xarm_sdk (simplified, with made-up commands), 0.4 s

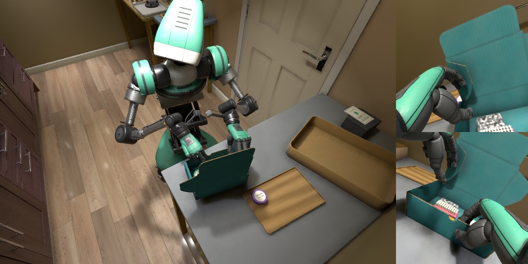R 577 -53 893, 29 32 -90, 94 6 33, 0, tips 17 36 124, 23 50 124, 7 47 122, -10 46 58, -21 40 52. L 665 49 975, 57 -26 -78, -82 -17 -54, 49, tips 15 -14 124, 25 -77 125, 6 -79 126, -10 -40 66, -21 -39 59. Base. Camera 1066 -240 1693, -62 21 -76, 34 94 -2
right.set_servo_cartesian([577.1, -52.6, 893.5, 159.9, -16.1, 99.7])
right.set_gripper_position(0)
right.move_thumb(16.9, 35.9, 123.5)
right.move_index(22.6, 49.6, 124.4)
right.move_middle(7.0, 47.4, 122.0)
right.move_ring(-10.5, 45.5, 58.3)
right.move_little(-21.3, 40.3, 52.0)
left.set_servo_cartesian([664.6, 49.0, 975.3, -145.1, -18.2, -90.7])
left.set_gripper_position(437)
left.move_thumb(15.0, -14.0, 124.4)
left.move_index(24.6, -77.5, 125.3)
left.move_middle(6.5, -79.1, 125.7)
left.move_ring(-9.6, -40.0, 65.8)
left.move_little(-21.0, -39.3, 59.2)
base.move(0.0, 0.0, 0.0)

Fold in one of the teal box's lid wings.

right.set_servo_cartesian([581.4, -52.8, 876.6, 160.3, -17.2, 98.8])
right.move_thumb(18.3, 65.7, 110.3)
right.move_index(20.1, 37.5, 118.4)
right.move_middle(4.8, 39.8, 117.5)
right.move_ring(-10.3, 44.0, 57.9)
right.move_little(-21.0, 40.5, 51.7)
left.set_servo_cartesian([698.3, 35.4, 970.1, -138.3, -19.0, -84.8])
left.set_gripper_position(448)
left.move_thumb(15.1, -14.0, 124.4)
left.move_index(24.7, -80.4, 125.2)
left.move_ring(-9.7, -40.6, 64.8)
left.move_little(-21.5, -39.3, 58.6)
base.move(-0.1, 0.0, 0.0)
